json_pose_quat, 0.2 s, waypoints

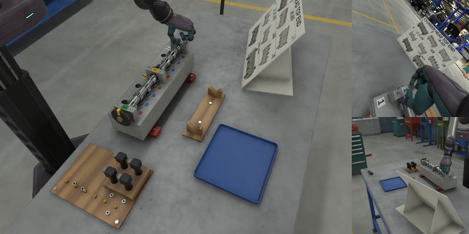R 525 398 1003, 2 2 -100, 75 66 3, 4, tips 18 33 106, 19 61 108, 6 43 74, -10 40 66, -21 39 60. Base. Camera 908 -362 1568, -32 56 -76, 89 45 -5
{"arm": {"position": [0.525, 0.398, 1.003], "rotation": [0.007, 0.411, 0.912, 0.014], "gripper": 0.004, "thumb": [0.018, 0.033, 0.106], "index": [0.019, 0.061, 0.108], "middle": [0.006, 0.043, 0.074], "ring": [-0.010, 0.040, 0.066], "little": [-0.021, 0.039, 0.060]}, "base": [0.000, 0.000, 0.000]}

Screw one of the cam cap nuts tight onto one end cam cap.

{"arm": {"position": [0.533, 0.397, 1.004], "rotation": [0.007, 0.418, 0.908, 0.013], "index": [0.018, 0.062, 0.109], "middle": [0.006, 0.044, 0.073], "ring": [-0.010, 0.040, 0.065], "little": [-0.021, 0.039, 0.059]}, "base": [0.000, -0.001, -0.005]}
